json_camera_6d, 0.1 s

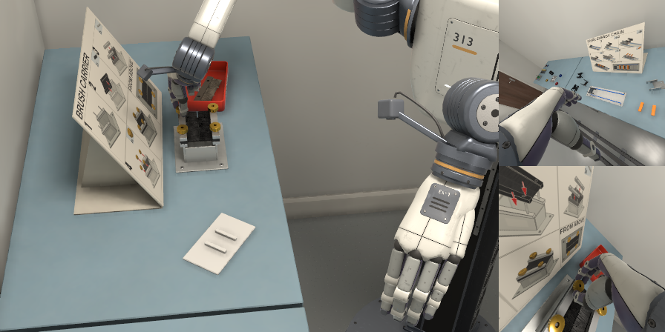R -158 -137 1721, 1 75 66, -30 -63 72, 18, tips 15 30 124, 24 63 125, 7 63 125, -10 40 63, -21 40 57. L 199 135 918, 1 75 67, 52 -57 63, 96, tips 15 12 123, 21 -106 124, 4 -106 125, -13 -107 122, -28 -104 102. Camera 1998, -1 -75 -66
{"right": {"position": [-0.158, -0.137, 1.721], "rotation": [-0.954, 0.205, -0.220, -0.300, -0.628, 0.718], "gripper": 0.018, "thumb": [0.015, 0.030, 0.124], "index": [0.024, 0.063, 0.125], "middle": [0.007, 0.063, 0.125], "ring": [-0.010, 0.040, 0.063], "little": [-0.021, 0.040, 0.057]}, "left": {"position": [0.199, 0.135, 0.918], "rotation": [-0.852, -0.342, 0.397, 0.524, -0.571, 0.633], "gripper": 0.096, "thumb": [0.015, 0.012, 0.123], "index": [0.021, -0.106, 0.124], "middle": [0.004, -0.106, 0.125], "ring": [-0.013, -0.107, 0.122], "little": [-0.028, -0.104, 0.102]}}

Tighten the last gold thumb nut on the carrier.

{"right": {"position": [-0.158, -0.137, 1.721], "rotation": [-0.976, 0.153, -0.153, -0.216, -0.652, 0.727], "gripper": 0.003, "thumb": [0.015, 0.040, 0.122], "index": [0.023, 0.057, 0.124], "middle": [0.007, 0.060, 0.124], "ring": [-0.010, 0.040, 0.061], "little": [-0.020, 0.040, 0.055]}, "left": {"position": [0.199, 0.135, 0.918], "rotation": [-0.853, -0.341, 0.396, 0.523, -0.571, 0.633], "gripper": 0.096, "thumb": [0.015, 0.012, 0.123], "index": [0.021, -0.106, 0.124], "middle": [0.004, -0.106, 0.125], "ring": [-0.013, -0.107, 0.122], "little": [-0.028, -0.104, 0.102]}}
